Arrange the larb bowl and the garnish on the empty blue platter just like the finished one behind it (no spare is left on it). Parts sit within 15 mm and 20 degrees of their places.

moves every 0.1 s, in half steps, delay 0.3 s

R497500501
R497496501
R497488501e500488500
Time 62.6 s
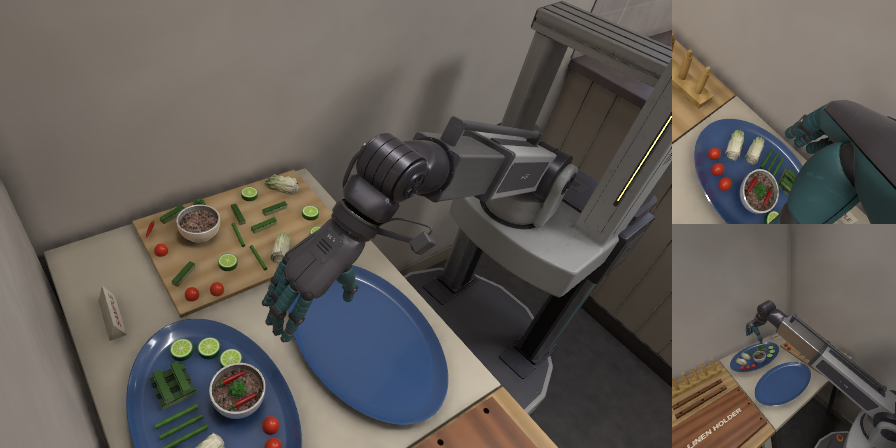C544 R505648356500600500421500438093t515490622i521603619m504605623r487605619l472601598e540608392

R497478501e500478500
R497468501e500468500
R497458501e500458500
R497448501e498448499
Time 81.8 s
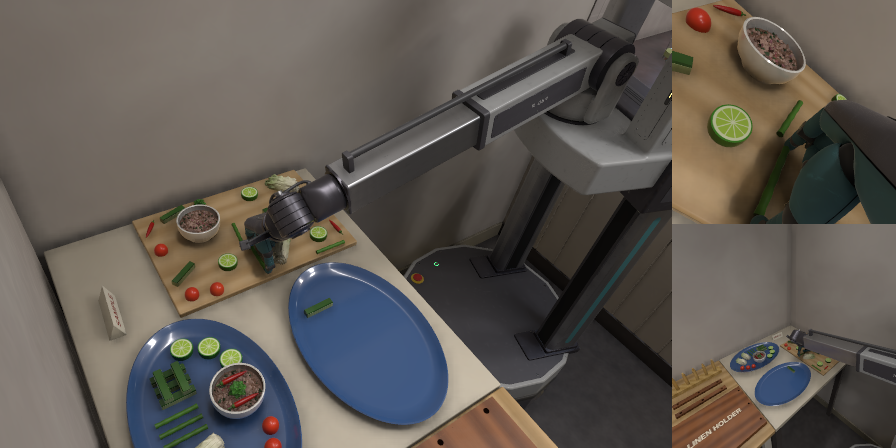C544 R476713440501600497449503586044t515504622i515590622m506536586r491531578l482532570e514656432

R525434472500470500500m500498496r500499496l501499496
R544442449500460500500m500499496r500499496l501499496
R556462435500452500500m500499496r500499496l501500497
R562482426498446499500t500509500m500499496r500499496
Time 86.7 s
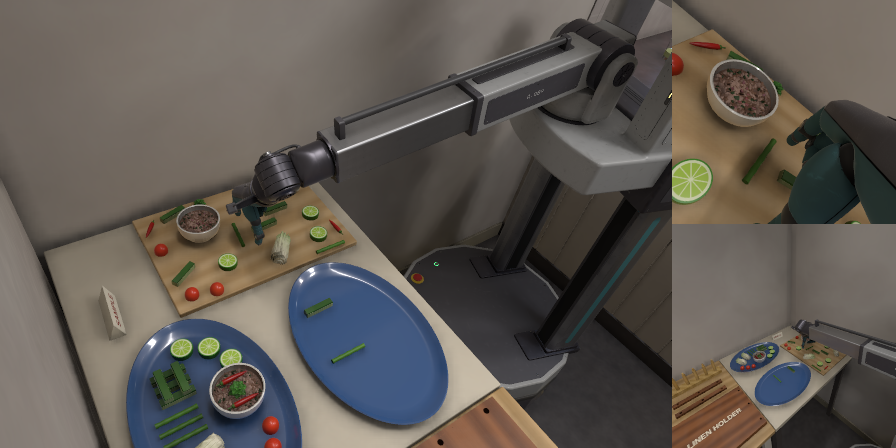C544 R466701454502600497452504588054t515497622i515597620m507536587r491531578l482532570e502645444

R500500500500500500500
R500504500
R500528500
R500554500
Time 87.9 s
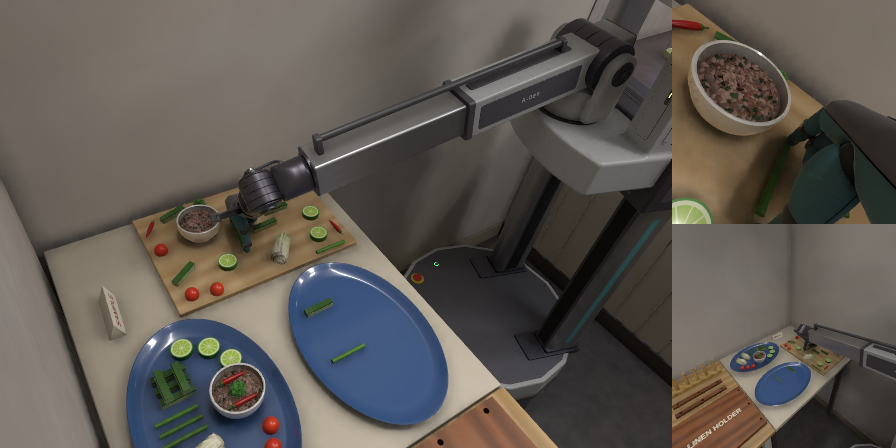C544 R463714457502600497458503591054t515498622i515597620m507536587r491531578l482532570e500656445

Rt500509500i500495501
Rt500510500i500494501
Rt500505500i500494501
Rt500504500i500494501
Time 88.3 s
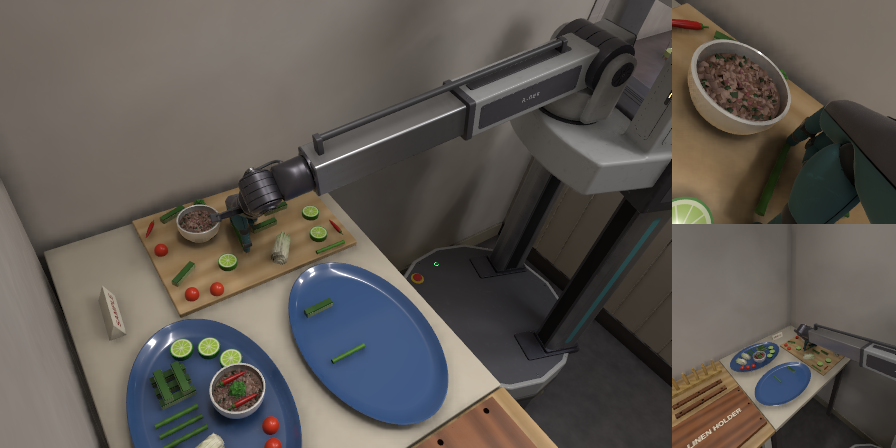C544 R463713456502600497458503591051t515500622i515595621m507536587r491531578l482532570e500656445

Rt500501501i500487502
Rt500506500i500483501m500499497r500499497l501500498
R497498501t501508500m500498496r500499496l502499496
R501474498498496499500m500498496r500499496
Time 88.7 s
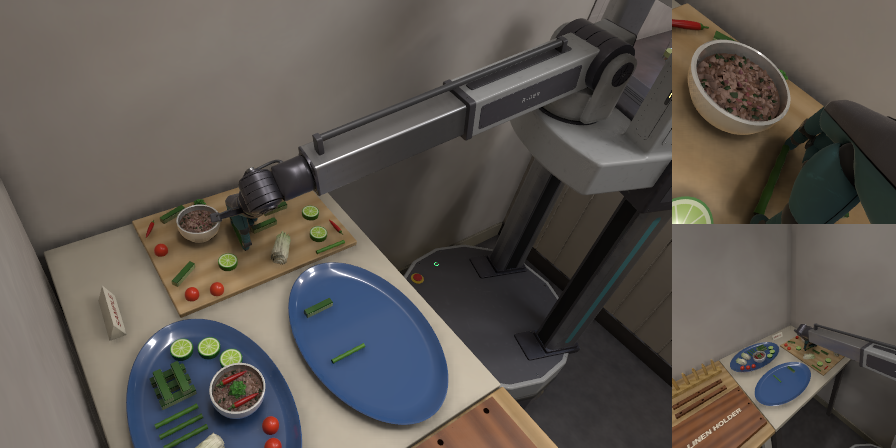C544 R463713457502600497458503591044t515504622i515591622m507536587r491531578l482532570e500656445

R508448492498492499500t500509500m500498496r500499496l501499496
R529444469500480500500m500498496r500499496l501499496
R549460443500466500500t499508500m500499496r500499496l501499496
R561478428500458500500i501490501m500499496r500499496l501500497
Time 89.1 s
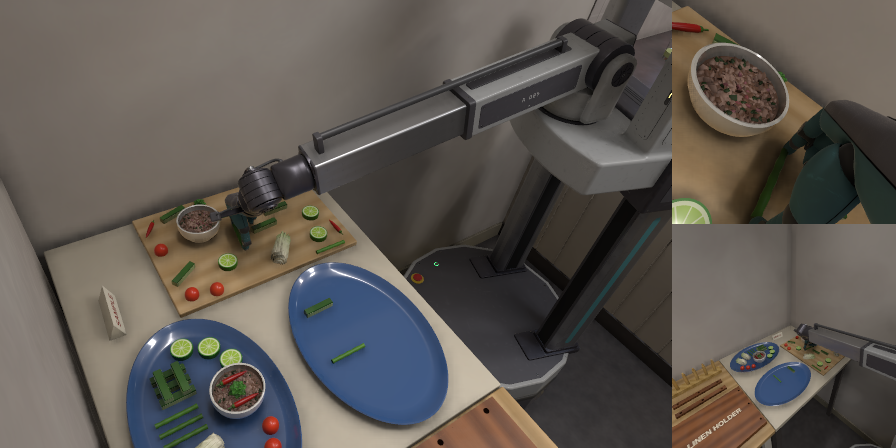C544 R463710456502600497456504590042t516502622i514585622m507534582r492530575l483531566e501651445

R565492424500452500500t499507500i501491501r500499496
R565498424500448500500m500500498r500500497l500501500
R565500424498444499500t499509500i501489500m500501498r500500497
R565500424498440499500m500500498r500500497l500500499
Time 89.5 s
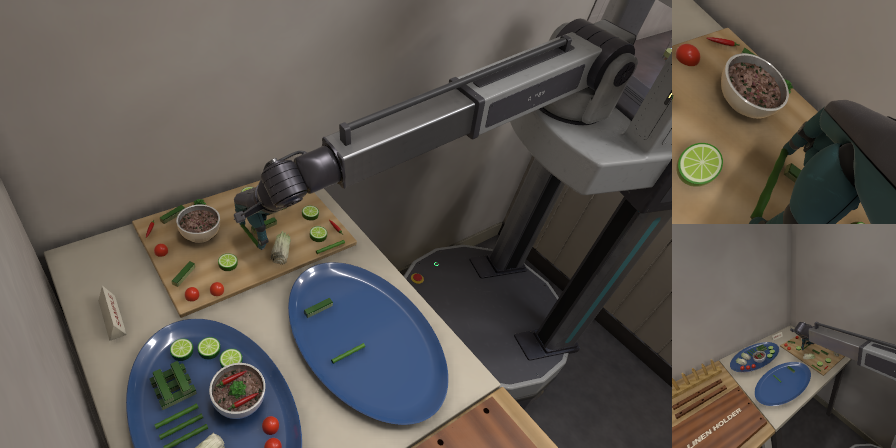C544 R474702443502600498435503576042t515502622i515585623m507532577r492529571l484530561e518646437

R565500424498440499500t500509500m500500498r500500497
R565500424498440499500m500500498r500500497
R567500424498438499500
R565500424498440499500
